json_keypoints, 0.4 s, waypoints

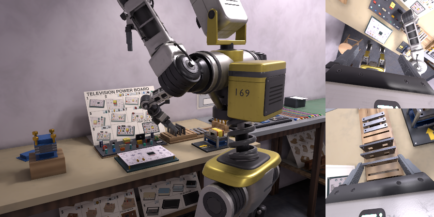R 528 -257 69, -21 -64 -74, -95 31 -1, 95. L 441 10 492, 0 0 -100, 0 -100 0, 110. Base. Camera -434 782 489, 68 -70 -22, -72 -70 -2
{"right": {"points": [552.7, -180.9, 158.5, 582.9, -275.4, 69.6, 473.3, -239.2, 68.9]}, "left": {"points": [440.8, 10.2, 611.9, 440.8, -54.8, 491.9, 440.8, 75.2, 491.9]}, "base": [0.0, 0.0, 0.000]}

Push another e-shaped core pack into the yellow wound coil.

{"right": {"points": [552.6, -180.8, 173.5, 578.4, -273.9, 84.7, 477.7, -240.6, 83.9]}, "base": [-0.1, 0.0, 0.000]}
